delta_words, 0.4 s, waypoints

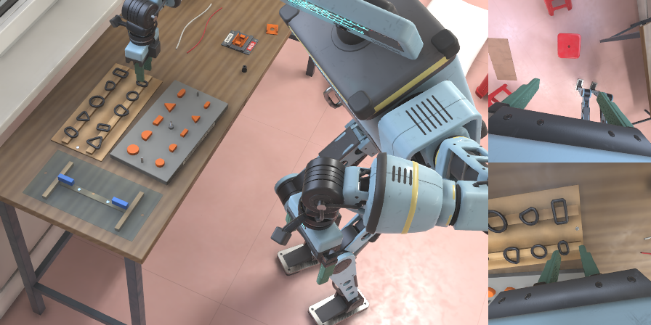R -173 1406 1416, 1 100 0, 33 0 94, 36. L 197 1149 707, 0 100 0, -44 0 90, 110. Base. Camera 1456, 5 78 62, 100 -7 0

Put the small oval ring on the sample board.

R left 5 down 17 near 12 cw 2 L right 0 B500500500
